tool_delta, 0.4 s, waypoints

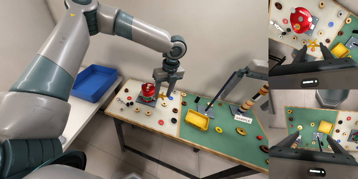R 455 326 283, 0 100 0, -90 0 44, 128. L 151 401 388, -1 100 1, 98 1 21, 59. Base. Camera 1319, 0 68 74, 100 0 0

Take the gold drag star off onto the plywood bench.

R501501500500500500500 L476516595499499505491 B500499500
